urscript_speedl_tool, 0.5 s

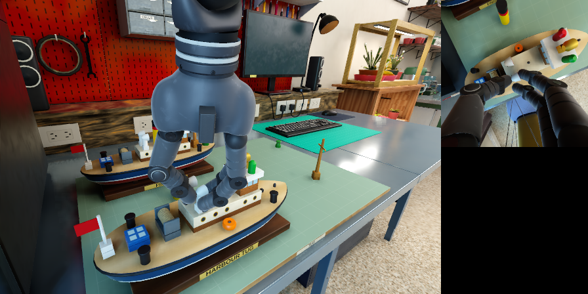R -25 176 268, -6 97 25, 99 4 12, 5, tips 0 -17 176, 15 16 179, -15 6 176. Camera 1174, 1 36 93, 100 -3 0

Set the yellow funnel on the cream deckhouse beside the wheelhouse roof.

speedl(in_tool([0.035, -0.007, -0.053, 0.00, 0.00, 0.00]), a=5)
rq_move(196)
set_thumb([0.000, -0.027, 0.000])
set_index([0.000, 0.025, 0.000])
set_middle([0.000, 0.041, 0.004])
